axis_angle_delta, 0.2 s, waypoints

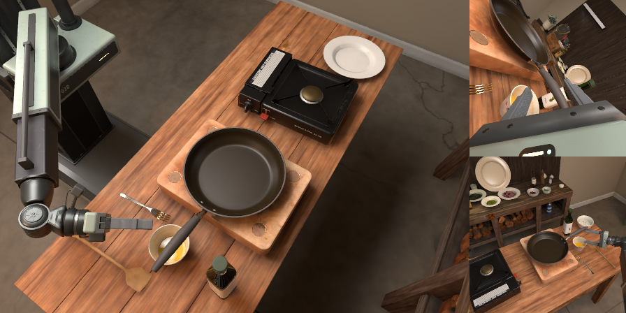R 775 -304 172, 78 57 -24, 38 -14 92, 72. Camera 1120 -429 1005, -28 43 -86, 84 55 0

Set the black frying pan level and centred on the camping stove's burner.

position: 1.2 0.9 -0.4; rotation: -0.06 0.86 -0.51 0.3
